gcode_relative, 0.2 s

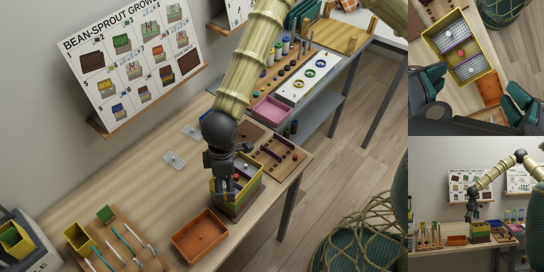R 651 95 983, -1 0 -100, -29 96 0, 112. Base. Camera 518 550 1767, 23 -59 -77, -96 -26 -8

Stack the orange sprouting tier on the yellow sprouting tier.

G91 G1 X6.6 Y16.0 Z-0.9 A0.0 B-0.2 C7.4 S112.0
